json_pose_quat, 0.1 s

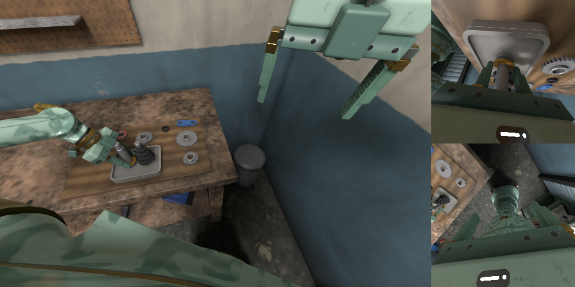R 346 -38 400, 0 0 -100, 0 -100 0, 110. L 315 421 60, 17 -51 -85, 95 31 0, 42. Base. Camera 119 24 544, 59 20 -78, 32 -95 0
{"right": {"position": [0.346, -0.038, 0.400], "rotation": [0.000, 1.000, 0.000, 0.000], "gripper": 0.110}, "left": {"position": [0.315, 0.421, 0.060], "rotation": [0.224, 0.563, 0.778, -0.162], "gripper": 0.042}, "base": [0.000, 0.000, 0.000]}

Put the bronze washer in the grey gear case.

{"right": {"position": [0.346, -0.038, 0.399]}, "left": {"position": [0.314, 0.420, 0.054], "rotation": [0.223, 0.564, 0.779, -0.162], "gripper": 0.028}}
